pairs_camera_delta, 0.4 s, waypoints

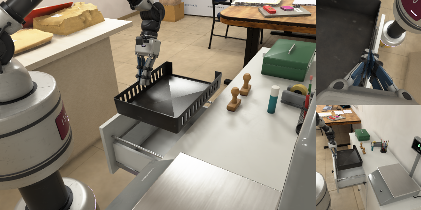R -57 -95 1034, -14 98 13, -83 -19 53, 3. Camera 1336, -7 -84 -54

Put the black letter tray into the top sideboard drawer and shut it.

position x=+20 y=+101 z=+55 rotation rx=+0.6 ry=+0.4 rz=+1.2 grip=-2
